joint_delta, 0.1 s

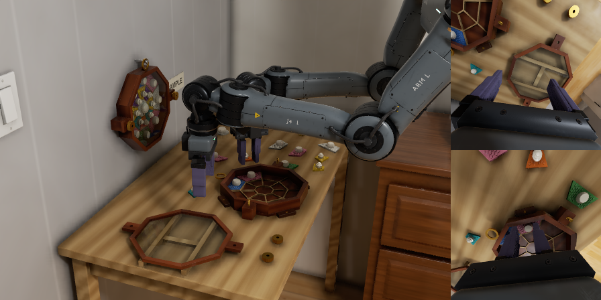R joints 10 -2 -3 82 -28 -93 -88, 483 -173 68, 0 0 -100, -87 -49 0, 30. L joints 24 -6 -13 74 0 -99 15, 556 110 138, 0 0 -100, 0 100 0, 94. Torso joints 633. Base. Camera 341 1192 719, 14 -90 -42, -99 -15 0

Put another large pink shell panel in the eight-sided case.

R542506527462548495549510
